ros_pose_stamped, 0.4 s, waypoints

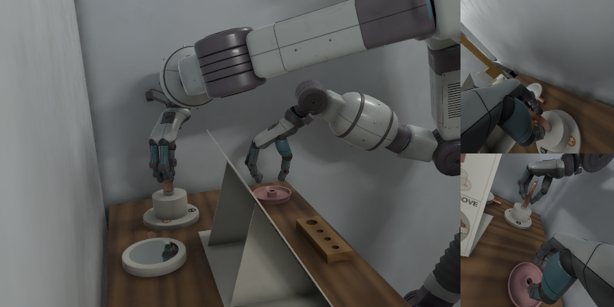R 472 -260 68, 1 0 -100, 100 -7 1, 44, tips 21 26 153, 34 90 155, 9 90 154. L 731 -114 131, -1 1 -100, -10 -99 0, 21, tips 21 -35 153, 34 -79 155, 9 -75 154. Base. Camera 386 1074 551, 14 -95 -29, -99 -13 -6
right_pose: {position: {x: 0.4715, y: -0.2599, z: 0.0685}, orientation: {x: 0.732, y: 0.681, z: 0.002, w: 0.004}}
right_gripper: {position: 0.0437}
right_thumb: {thumb_x: 0.0211, thumb_y: 0.0263, thumb_z: 0.1528}
right_index: {index_x: 0.0335, index_y: 0.0904, index_z: 0.1545}
right_middle: {middle_x: 0.0087, middle_y: 0.0905, middle_z: 0.1540}
left_pose: {position: {x: 0.7309, y: -0.1141, z: 0.1315}, orientation: {x: -0.999, y: 0.051, z: 0.003, w: 0.003}}
left_gripper: {position: 0.0212}
left_thumb: {thumb_x: 0.0212, thumb_y: -0.0354, thumb_z: 0.1530}
left_index: {index_x: 0.0337, index_y: -0.0794, index_z: 0.1545}
left_middle: {middle_x: 0.0090, middle_y: -0.0745, middle_z: 0.1542}
base: {forward: 0.0000, left: 0.0000, turn_left: 0.000}

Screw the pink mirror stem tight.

right_pose: {position: {x: 0.4719, y: -0.2597, z: 0.0687}, orientation: {x: 0.732, y: 0.681, z: 0.002, w: 0.004}}
right_gripper: {position: 0.0440}
right_thumb: {thumb_x: 0.0212, thumb_y: 0.0261, thumb_z: 0.1528}
right_index: {index_x: 0.0335, index_y: 0.0910, index_z: 0.1545}
left_pose: {position: {x: 0.7304, y: -0.1138, z: 0.1295}, orientation: {x: -0.954, y: 0.299, z: 0.002, w: -0.002}}
left_gripper: {position: 0.0021}
left_thumb: {thumb_x: 0.0225, thumb_y: -0.0499, thumb_z: 0.1498}
left_index: {index_x: 0.0326, index_y: -0.0714, index_z: 0.1530}
left_middle: {middle_x: 0.0089, middle_y: -0.0699, middle_z: 0.1518}
base: {forward: 0.0001, left: -0.0001, turn_left: 0.000}
